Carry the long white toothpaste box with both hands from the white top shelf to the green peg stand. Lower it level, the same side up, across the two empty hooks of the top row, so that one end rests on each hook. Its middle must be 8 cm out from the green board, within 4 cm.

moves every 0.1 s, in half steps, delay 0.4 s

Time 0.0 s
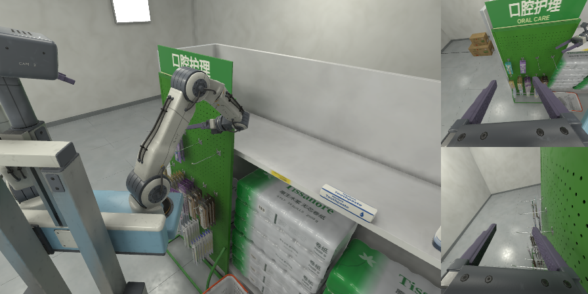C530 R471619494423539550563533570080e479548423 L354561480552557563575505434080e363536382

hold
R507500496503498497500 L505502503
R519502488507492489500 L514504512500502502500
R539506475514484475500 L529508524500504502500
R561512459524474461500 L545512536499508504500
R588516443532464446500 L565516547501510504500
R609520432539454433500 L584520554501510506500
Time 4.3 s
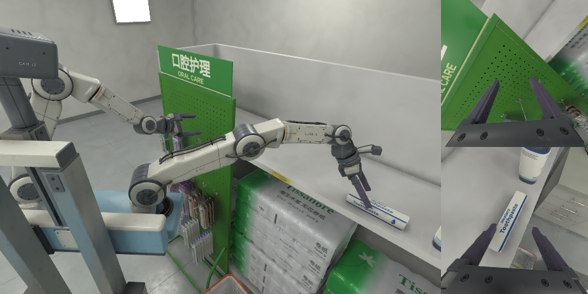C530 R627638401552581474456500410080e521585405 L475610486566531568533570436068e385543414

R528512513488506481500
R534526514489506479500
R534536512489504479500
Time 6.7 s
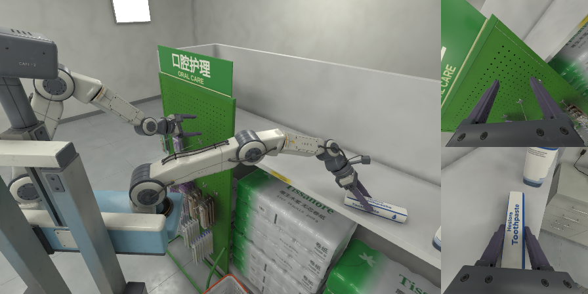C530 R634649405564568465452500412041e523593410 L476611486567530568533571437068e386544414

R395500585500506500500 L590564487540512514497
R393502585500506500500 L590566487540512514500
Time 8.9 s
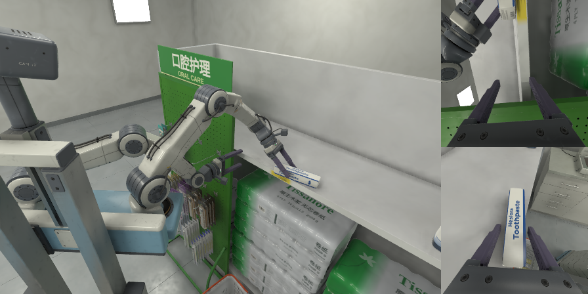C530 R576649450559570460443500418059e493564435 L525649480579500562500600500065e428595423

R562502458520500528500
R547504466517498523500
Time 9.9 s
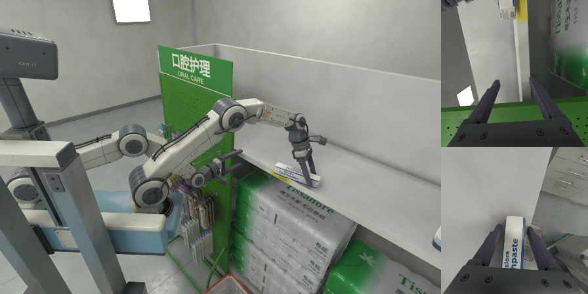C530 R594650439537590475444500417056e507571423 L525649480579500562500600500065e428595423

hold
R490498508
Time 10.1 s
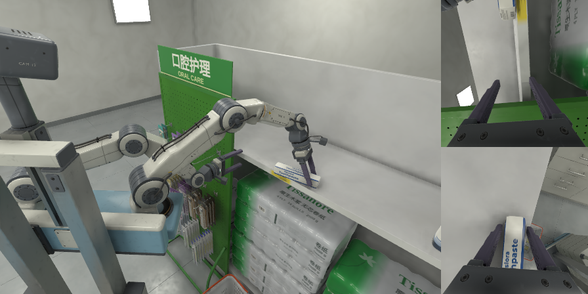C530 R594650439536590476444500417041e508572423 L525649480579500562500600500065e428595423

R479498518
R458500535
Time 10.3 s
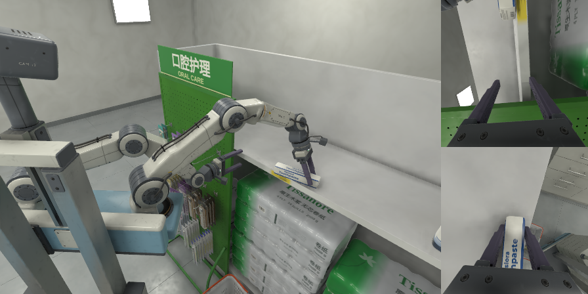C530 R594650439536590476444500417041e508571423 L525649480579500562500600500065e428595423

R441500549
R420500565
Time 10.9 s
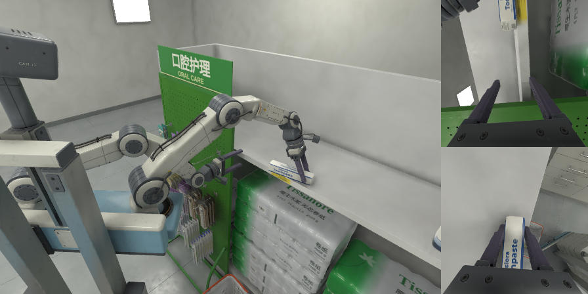C530 R587650444537590476444500417041e505569425 L525649480578500562500600500065e428595423

R402500554
R422500541
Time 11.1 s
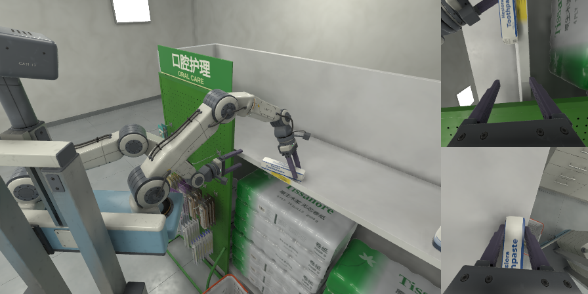C530 R582650449537590476444500417041e501566427 L525649480578500562500600500065e428595423

R444500527
R467498517
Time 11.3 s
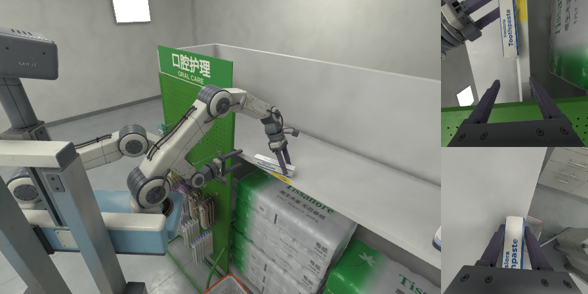C530 R571650456537590476444501417041e496563430 L525649480578500562500600500065e428595423

R484498508
hold
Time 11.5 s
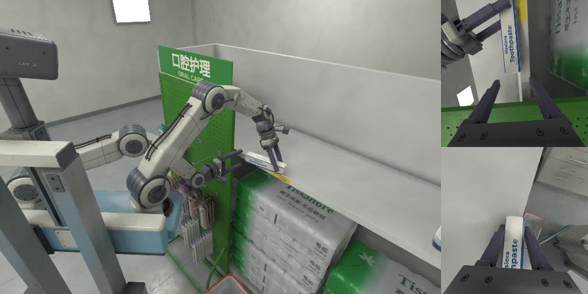C530 R563650461537590476444501417041e491561432 L525649480579500562500600500065e428595423

hold
hold
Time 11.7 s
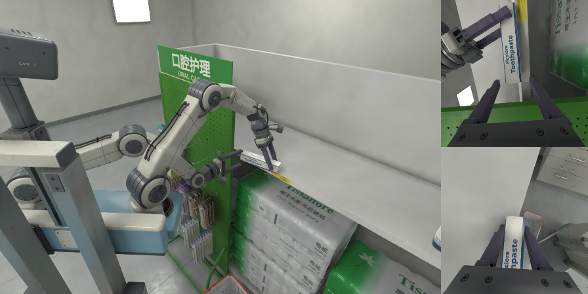C530 R559650463537590476444500417041e489559433 L525649480579500562500600500065e428595423

hold
hold
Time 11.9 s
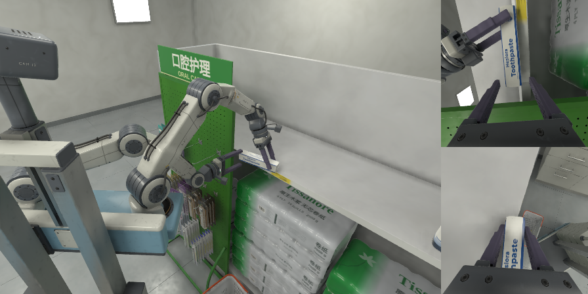C530 R557650463537590475444500417041e488559433 L525649480579500562500600500065e428595423

L509498498500500500497
L517498496500500500495
L534498494500502500500
L547496493500502500497
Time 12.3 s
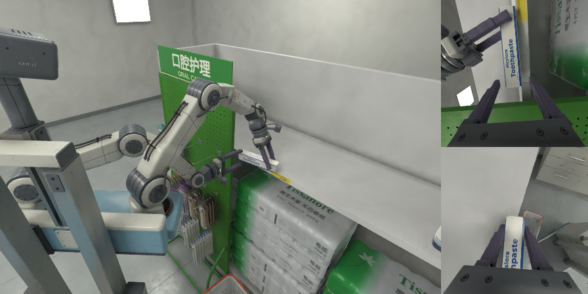C530 R557650463537590476444500417041e487559433 L525649480578500562500600500065e428595423

L558496492500504500500
L560496492
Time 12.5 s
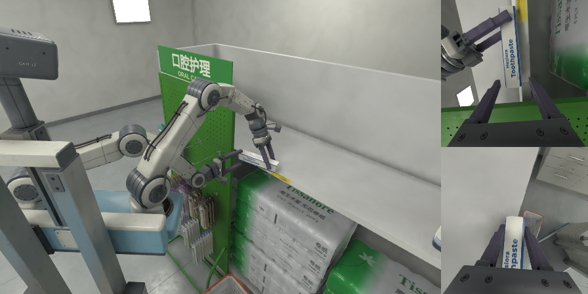C530 R557650463537590476444500417041e487559433 L525649480578500562500600500060e428595423

L551498494500504500500
L538498495
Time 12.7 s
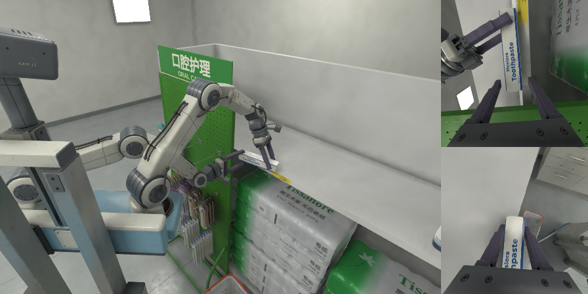C530 R557650463537590476444500417041e488559433 L528649480579500562500600500057e429596422

hold
L511498497
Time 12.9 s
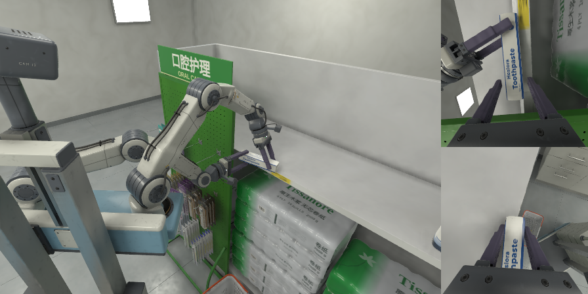C530 R557650463537590476444500417041e488559433 L533648479579500561500600500057e430599422

hold
L502500499500500500477
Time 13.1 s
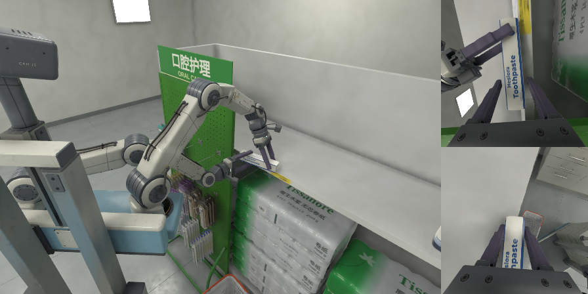C530 R557650463537590476444500417041e488559433 L537648479580500560500600500057e430603421

L500500500
hold
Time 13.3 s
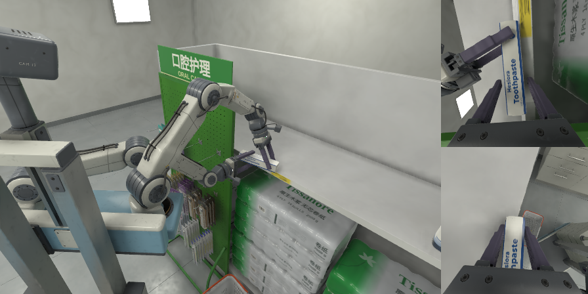C530 R557650463537590476444500417041e488559433 L539648478580500560500600500057e431605421

L500498500500500500492
hold
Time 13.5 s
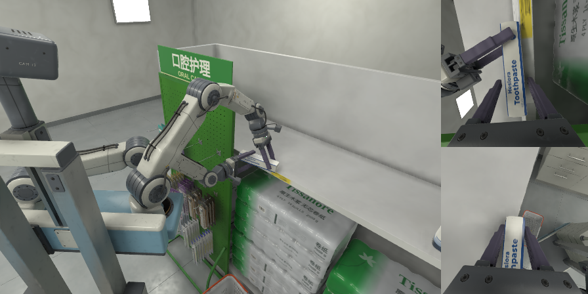C530 R557650463537590476444500417041e488559433 L539648478580500560500600500054e431606421

hold
L500498500500500500504
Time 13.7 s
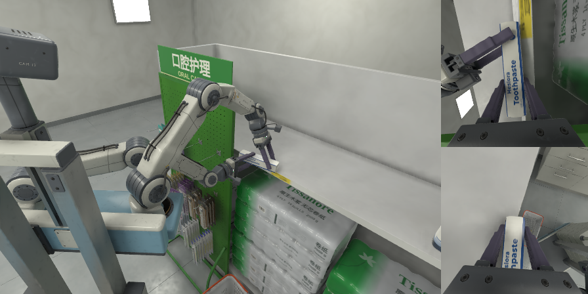C530 R557650463537590476444500417041e488559433 L539648478580500560500600500037e431606421

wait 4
R493494496 L493494496
R483490492500502500500 L483488492500502500500
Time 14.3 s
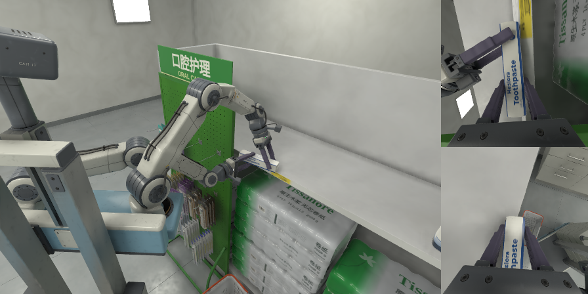C530 R557650463536590476444500417041e488559433 L539648478580500560500600500037e431606421

R463482483500506500500 L466482486500504500500
R441478471500510500500 L448478477500510500500
R415478461500516500500 L423478469500514500500
R392480453500520500500 L404480464500520500500
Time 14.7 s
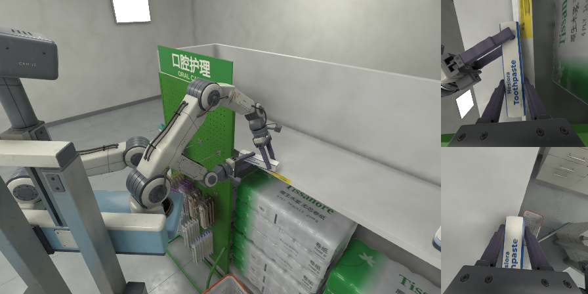C530 R557650463536590476444500417041e487559433 L539648478580500560500600500037e431606421

R376484459500522500500 L390482471500520500500
R368488474500520500500 L380486485498520500500
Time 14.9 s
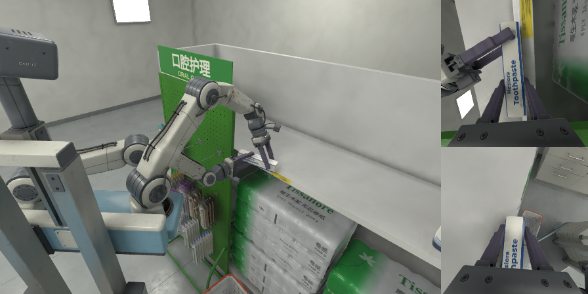C530 R556649463536590475444500417041e486557432 L538647478580500559500600500037e430602421

R367490498498516501500 L377488507498516501500
R369490523498512501500 L375490529
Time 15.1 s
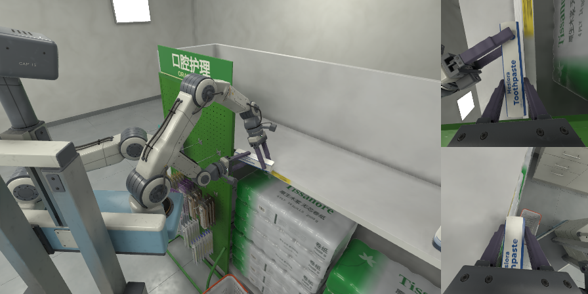C530 R549647459535590474440500420041e482553430 L532645475583500556500600500037e429595421

R370490544 L375488548
R373490557500504500500 L376488560500502500500
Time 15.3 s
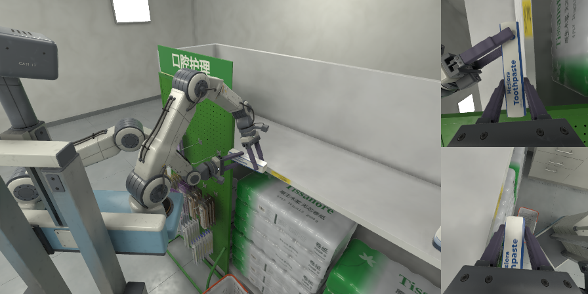C530 R540645456534590472436501423041e477549427 L523644472586499551500600501037e425588423

R377494566 L379492567500502500500
R381498572 L383496572
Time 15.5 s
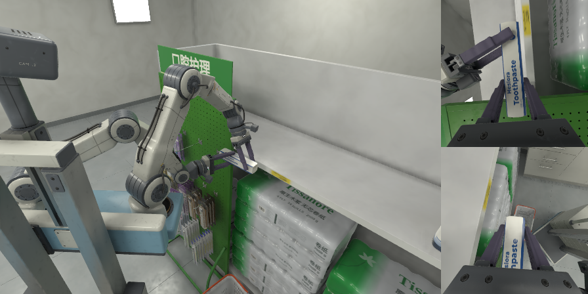C530 R529644454533590471432500426041e472546425 L514643472588499547500600501037e421582426

R392508580 L394506581
R400516587 L404514588
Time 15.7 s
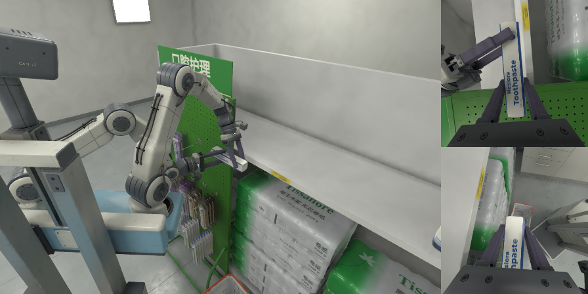C530 R522644456532590469431500428041e467545426 L506642474589500545500600500037e417577430

R413528594502502500500 L415524594
R422536598 L425532597
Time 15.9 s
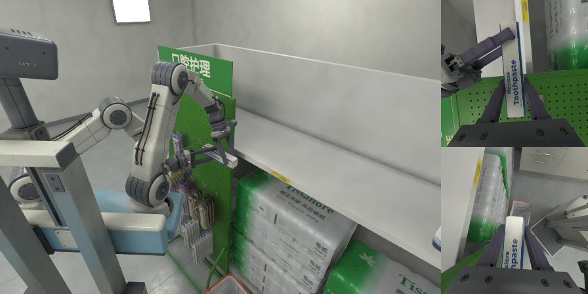C530 R509643462531590469430500428041e463544427 L494641480590500544500600500037e412575435

R434536593 L436534593
R444534585 L446532584498500500500
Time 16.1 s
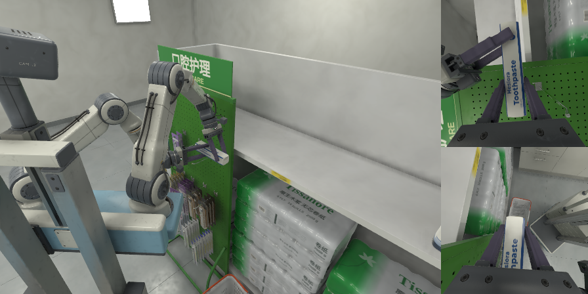C530 R500643468531590469430500429041e460545430 L485642486590500544500600500037e407574440

R457528566 L459526566
R470522548 L472520549
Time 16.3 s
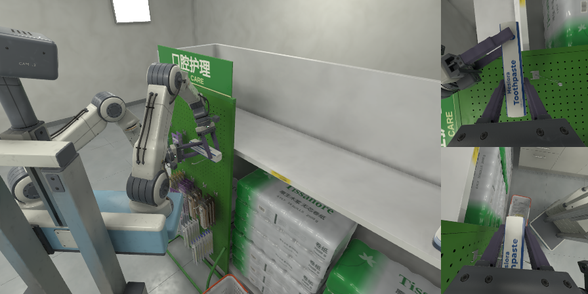C530 R493645475531590469430499429041e457548436 L477643493590500544500600500037e402575446

R483514529 L483512529
L492504515
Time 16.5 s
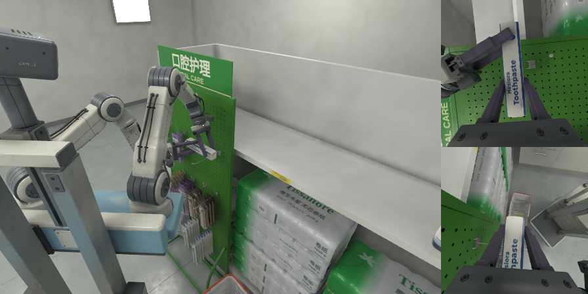C530 R487648483531590469430499429041e455552442 L472646501590500544500600500037e398578452

R497502505
hold
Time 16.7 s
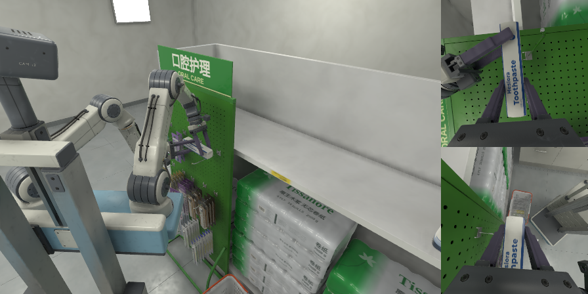C530 R483650489531590468429499429041e454555446 L468649507590500543500600500037e395581456

hold
R500502502 L501502502
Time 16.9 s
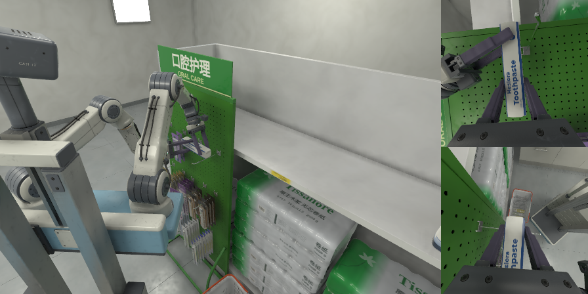C530 R481651492531590468429499429041e453557449 L466650510590500543500600500037e393582458

R498506501 L500504502
R497510503 L499508504
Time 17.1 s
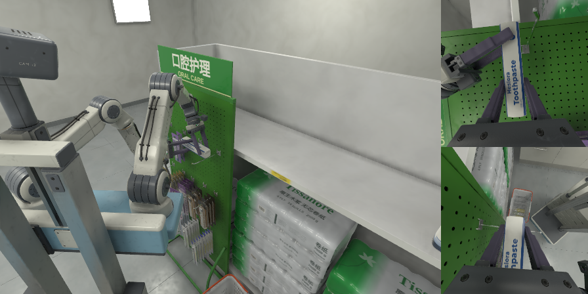C530 R481652492531590469429499429041e453558449 L465650510590500543499600501037e393582459

R495512505 L497510503
R497514505 L497512505
R495514505 L497512505
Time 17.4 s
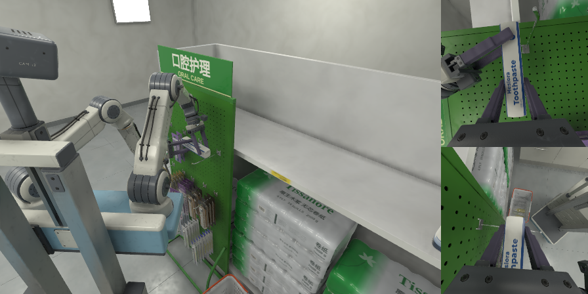C530 R481652492531590469429499429041e453558449 L465650511590500543500600501037e393583459

R495514505 L497512505
R495514505 L497512505
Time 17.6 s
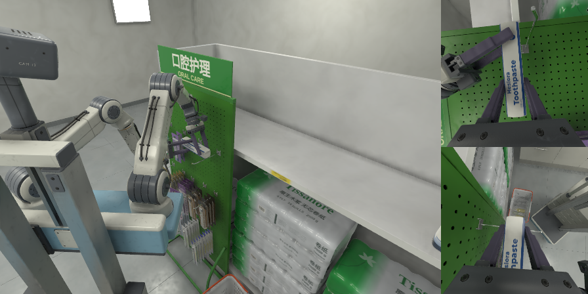C530 R481652493531590469429499429041e453558450 L465651511590500543500600501037e393583459

R497514505 L497512503
R497514503 L499512504
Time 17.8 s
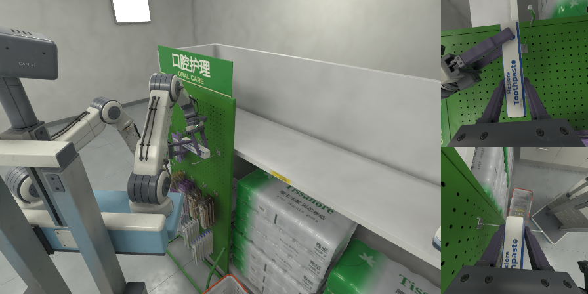C530 R480653493531590469429499429041e453559450 L465652511590500543500600500037e393584459

R500516502 L500514502
R500516502 L500514500
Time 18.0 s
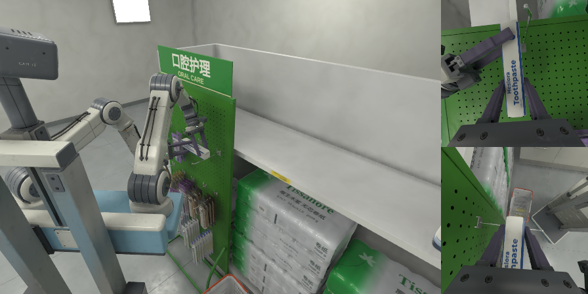C530 R480654493531590469429499429041e453559451 L465653511590500543500600501037e393585460

R500516500 L500514500
R500500500500500500500 L500498500500500500500
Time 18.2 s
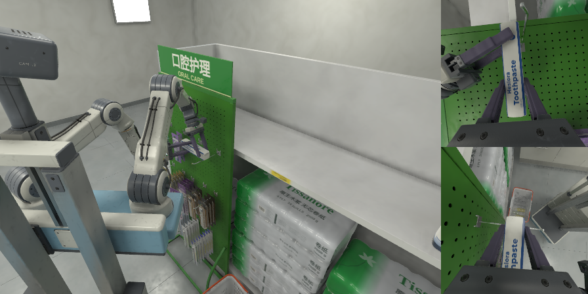C530 R480656494531590469429499429041e453560451 L464654512590500543500600501037e393586461

hold
hold
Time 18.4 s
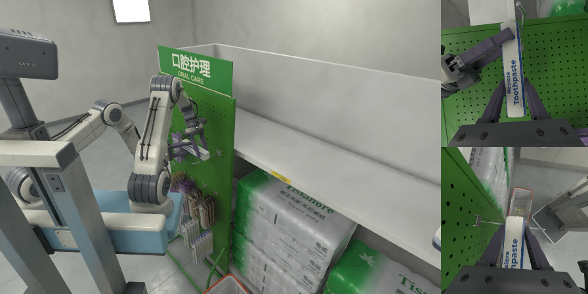C530 R479657494531590469429500429041e453560452 L464655512590500543500600501037e393587461

hold
hold
